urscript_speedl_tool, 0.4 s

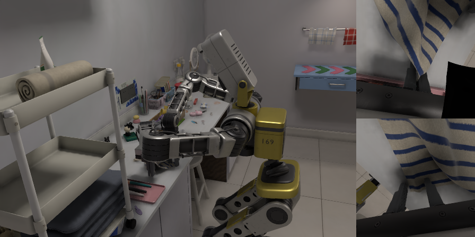R -63 719 1251, 0 100 0, -70 0 72, 36. L -155 707 1147, 0 100 0, 93 0 -37, 2. Base. Camera 1492, -2 37 93, 100 6 0

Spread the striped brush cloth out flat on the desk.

speedl(in_tool([0.000, 0.001, 0.002, 0.00, 0.00, 0.00]), a=5) # right
rq_move(199) # right
speedl(in_tool([0.000, 0.000, 0.000, 0.00, 0.00, 0.00]), a=5) # left
rq_move(255) # left
set_base([0.000, 0.000, 0.000])
